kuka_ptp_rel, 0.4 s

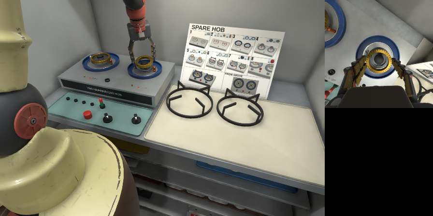R joints 1 22 32 80 0 35 -29, 697 -14 948, 17 0 -98, 46 -88 9, 83. Torso joints 250. Base. Camera -120 -295 1381, 73 17 -66, 22 -98 -1

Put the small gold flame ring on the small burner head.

PTP_REL {A1 -0.03, A2 0.91, A3 0.37, A4 -0.36, A5 -0.01, A6 -0.94, A7 0.03}
GRIP(73.0)
